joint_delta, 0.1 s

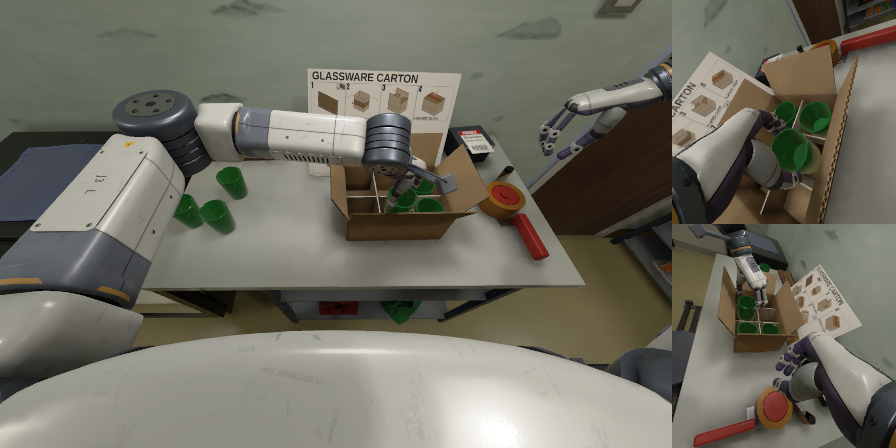R joints 63 67 -35 71 109 -104 -46, 498 -458 247, -21 12 -97, 51 86 0, 10, tips 15 34 124, 21 59 125, 4 59 125, -12 60 122, -28 62 109. L joints 88 7 -92 102 56 -67 60, 467 -157 141, 0 0 -100, -74 67 0, 64, tips 15 -7 125, 24 -87 126, 6 -85 125, -10 -42 56, -22 -41 51. Torso joints 698. Base. Head 0 57. Camera 120 0 555, 54 0 -84, 0 -100 0

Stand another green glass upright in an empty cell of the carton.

R495502501504502503499501t500500500i500500500m500500500r500500500l500500500 L474498457494454534524485t501478498i499514499m500510498r500500500l500500500 T503 B500500500 E500500
